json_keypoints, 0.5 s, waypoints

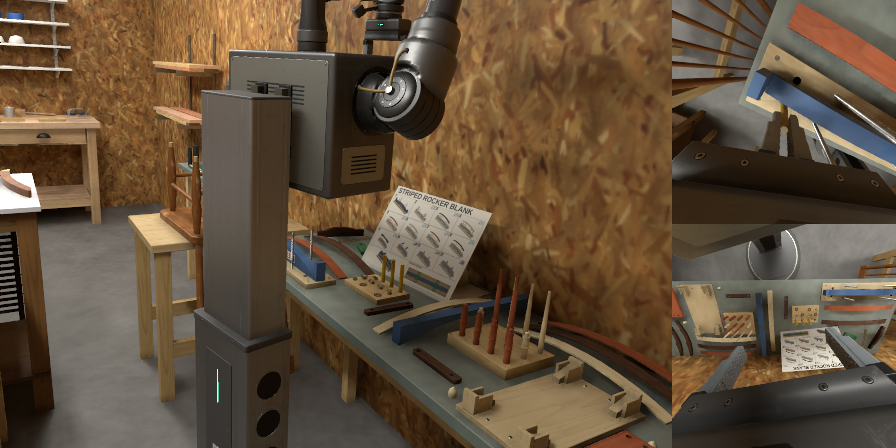R 315 38 654, 0 0 -100, 0 100 0, 110. L 423 714 91, 0 0 -100, 5 -100 0, 10. Base. Camera -744 -962 667, 65 71 -27, 74 -67 5
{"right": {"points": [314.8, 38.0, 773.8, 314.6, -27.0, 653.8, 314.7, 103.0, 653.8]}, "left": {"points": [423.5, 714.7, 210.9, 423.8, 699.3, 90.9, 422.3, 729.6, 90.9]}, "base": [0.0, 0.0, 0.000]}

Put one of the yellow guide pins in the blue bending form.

{"right": {"points": [314.9, 37.9, 773.8, 314.9, -27.1, 653.8, 314.9, 102.9, 653.8]}, "left": {"points": [423.7, 714.9, 210.5, 424.6, 686.5, 90.5, 421.8, 742.8, 90.4]}}
